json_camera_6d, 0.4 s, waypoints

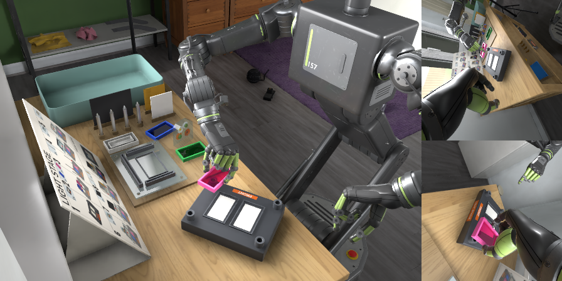R 16 87 1014, -25 92 31, 79 38 -47, 32, tips 15 15 124, 16 78 125, 6 45 63, -10 42 56, -22 41 51. L 279 187 794, -39 88 27, 66 47 -59, 12, tips 15 -28 124, 15 -65 125, 6 -43 74, -10 -40 66, -21 -39 60. Base. Camera 1567, 1 -79 -62
{"right": {"position": [0.016, 0.087, 1.014], "rotation": [0.553, -0.128, 0.824, 0.795, 0.378, -0.474], "gripper": 0.032, "thumb": [0.015, 0.015, 0.124], "index": [0.016, 0.078, 0.125], "middle": [0.006, 0.045, 0.063], "ring": [-0.010, 0.042, 0.056], "little": [-0.022, 0.041, 0.051]}, "left": {"position": [0.279, 0.187, 0.794], "rotation": [0.644, 0.056, 0.763, 0.657, 0.471, -0.589], "gripper": 0.012, "thumb": [0.015, -0.028, 0.124], "index": [0.015, -0.065, 0.125], "middle": [0.006, -0.043, 0.074], "ring": [-0.010, -0.040, 0.066], "little": [-0.021, -0.039, 0.060]}, "base": [0.000, 0.000, 0.000]}

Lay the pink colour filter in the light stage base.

{"right": {"position": [0.031, 0.139, 0.973], "rotation": [0.401, -0.182, 0.898, 0.897, 0.277, -0.345], "gripper": 0.016, "thumb": [0.016, 0.034, 0.121], "index": [0.017, 0.061, 0.122], "middle": [0.006, 0.045, 0.063], "ring": [-0.010, 0.042, 0.056], "little": [-0.022, 0.042, 0.051]}, "left": {"position": [0.280, 0.187, 0.794], "rotation": [0.643, 0.057, 0.764, 0.657, 0.472, -0.588], "gripper": 0.012, "thumb": [0.015, -0.027, 0.125], "index": [0.015, -0.066, 0.125], "middle": [0.006, -0.043, 0.074], "ring": [-0.010, -0.040, 0.066], "little": [-0.021, -0.039, 0.060]}, "base": [0.000, 0.000, 0.000]}
